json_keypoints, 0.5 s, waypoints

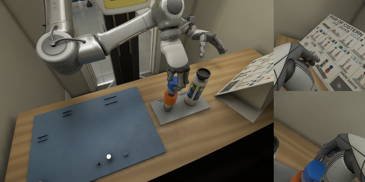R 558 41 209, 1 0 -100, 99 -11 1, 43, tips 14 21 134, 27 81 136, 7 80 135, -11 47 60. L 399 362 133, 89 -6 -46, -7 -100 0, 104, tips 9 10 133, 25 -112 135, 6 -113 135, -11 -113 131. Base. Camera 845 -191 600, -59 18 -79, 33 94 -3
{"right": {"points": [557.0, 41.4, 329.2, 526.8, 44.4, 209.0, 588.9, 37.5, 209.4], "thumb": [13.8, 21.5, 134.2], "index": [26.6, 80.5, 135.7], "middle": [7.4, 79.8, 135.1], "ring": [-10.7, 46.8, 60.3]}, "left": {"points": [292.7, 369.0, 187.9, 394.8, 299.9, 132.8, 403.5, 423.3, 133.1], "thumb": [8.8, 10.0, 133.1], "index": [24.9, -112.4, 134.9], "middle": [6.5, -112.6, 135.3], "ring": [-11.3, -113.2, 131.3]}, "base": [0.0, 0.0, 0.000]}

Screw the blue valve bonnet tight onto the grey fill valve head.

{"right": {"points": [556.8, 42.0, 328.7, 520.8, 45.5, 208.7, 592.8, 37.6, 208.8], "thumb": [12.7, 16.9, 134.2], "index": [26.3, 85.3, 135.6], "middle": [7.3, 84.7, 135.1], "ring": [-10.7, 45.8, 65.3]}, "left": {"points": [292.7, 369.3, 187.6, 394.8, 300.2, 132.6, 403.5, 423.6, 132.7], "index": [24.9, -112.5, 134.8]}, "base": [-0.1, -0.1, 0.000]}
